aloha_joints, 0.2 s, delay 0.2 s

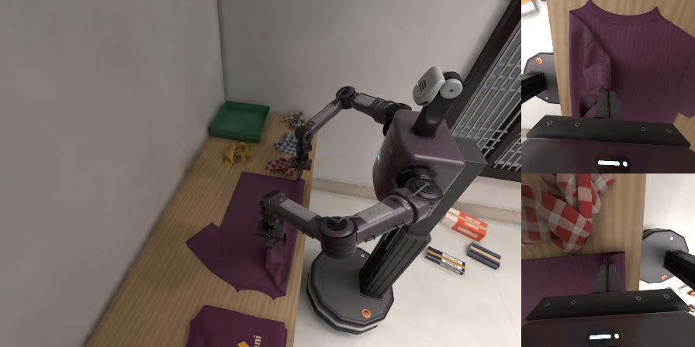R joints 76 52 -106 97 -63 -12 43, 436 -260 62, -1 0 -100, -100 0 1, 3. L joints 88 41 -110 85 -69 0 44, 517 240 126, 0 0 -100, 100 0 0, 2. Torso joints 810. Base. Camera 449 842 1145, 13 -70 -70, -98 -21 2
[1.533, 0.723, -1.912, 1.483, -1.203, 0.002, 0.770, 0.02, 1.320, 0.913, -1.856, 1.691, -1.103, -0.204, 0.751, 0.03, 0.810, 0.000, 0.000, 0.000]

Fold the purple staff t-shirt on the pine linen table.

[1.470, 0.601, -1.949, 1.261, -1.127, 0.044, 0.692, 0.01, 1.299, 0.873, -1.861, 1.617, -1.076, -0.193, 0.721, 0.01, 0.810, 0.000, 0.000, 0.000]
